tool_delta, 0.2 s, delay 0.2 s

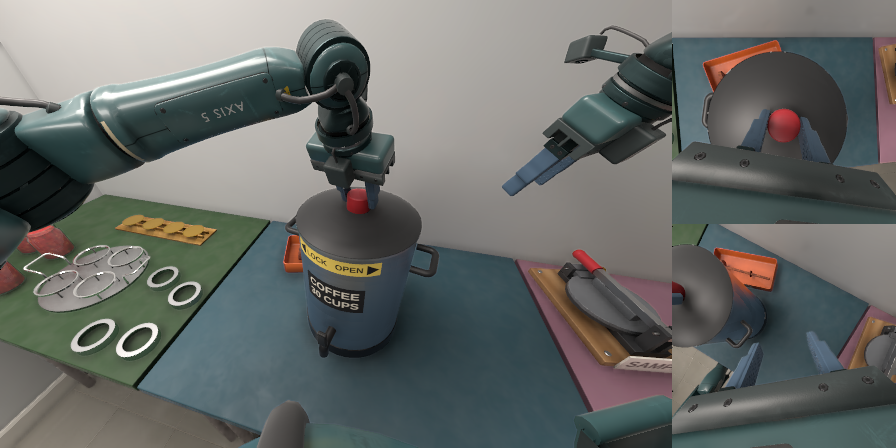R 284 152 316, -18 91 37, 89 -1 46, 62. L 40 201 352, 21 91 36, 87 0 -50, 40. Base. Head -10 36. Camera 544, 0 59 81, 100 0 0

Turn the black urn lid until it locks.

R500500500 L498500504486499532490 B500500500 E500500
